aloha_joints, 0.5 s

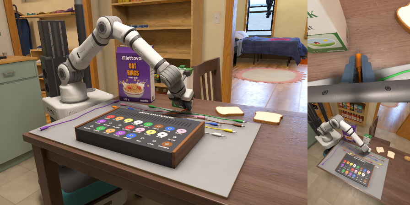R joints -15 50 77 46 61 66, 656 300 25, -14 61 -78, 97 22 -1, 10. Torso joints 341. Base. Camera 1381 -497 392, -74 61 -30, 64 77 -3
[-0.255, 0.868, 1.345, 0.799, 1.073, 1.154, 0.10, 0.341, 0.000, 0.000, 0.000]

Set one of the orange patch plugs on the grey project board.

[-0.169, 0.741, 1.531, 1.090, 0.977, 0.962, 0.00, 0.341, 0.000, 0.000, 0.000]
